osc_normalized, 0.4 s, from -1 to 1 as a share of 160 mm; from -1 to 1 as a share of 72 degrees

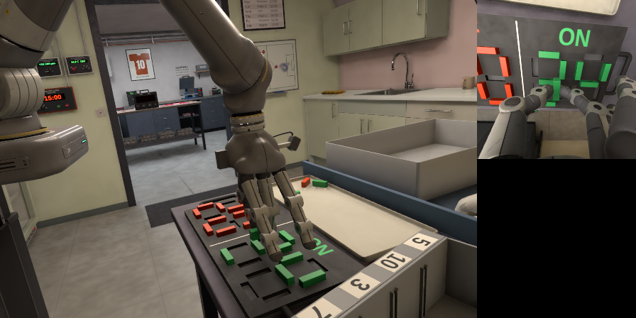R 525 -253 76, 1 -3 -100, 17 -98 4, 10, tips 0 -17 176, 30 111 167, 0 16 178, -30 113 167. Camera 398 -765 337, 19 95 -24, 97 -22 -11

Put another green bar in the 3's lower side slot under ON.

[-0.176, -0.103, -0.114, 0.005, 0.000, -0.005, 1.00, 0.000, 0.000, 0.000, 0.000, 0.000, 0.000, 0.000, 0.000, 0.000, 0.000, 0.000, 0.000]
